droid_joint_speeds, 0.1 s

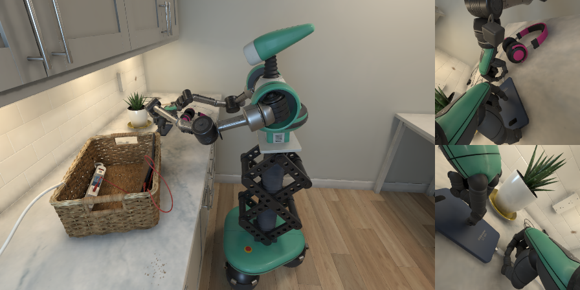R joints 43 35 -36 103 14 -83 37, 589 -219 915, 12 -18 -98, 99 -8 14, 0, tips 17 39 108, 20 50 109, 7 46 63, -10 44 55, -22 42 51. L joints 74 9 -58 56 86 -68 -60, 595 -68 933, 15 -10 -98, 4 99 -10, 44, tips 17 -6 124, 15 -86 125, 6 -44 74, -10 -40 67, -21 -39 59. Torso joints 259. Base. Camera 211 1142 1494, 5 -88 -47, -100 -6 1

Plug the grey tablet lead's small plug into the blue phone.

[0.02, -0.04, -0.02, -0.03, -0.02, -0.01, 0.01, 1.00, 0.000, 0.020, -0.010, 0.010, -0.010, -0.010, 0.000, 0.000, 0.000, 0.000, 0.000, 0.000, 0.000, 0.000, 0.000, 0.00, 0.00, 0.00, -0.01, 0.00, 0.00, -0.01, 0.69, 0.000, 0.000, 0.000, 0.000, 0.000, 0.000, 0.000, 0.000, 0.000, 0.000, 0.000, 0.000, 0.000, 0.000, 0.000, 0.000, 0.000, 0.000, 0.00]
